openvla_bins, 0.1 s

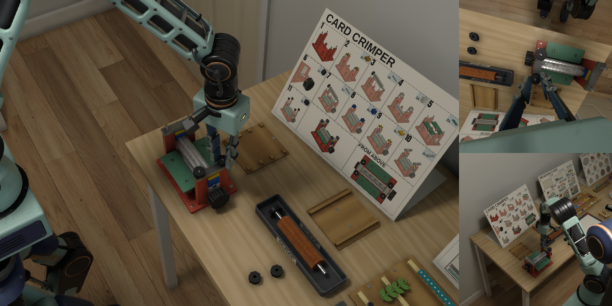R -14 7 1223, 0 61 79, -86 -41 32, 24. Base. Camera 1104, 1 -62 -78

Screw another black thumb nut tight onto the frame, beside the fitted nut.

128 128 128 128 128 128 72 128 128 128
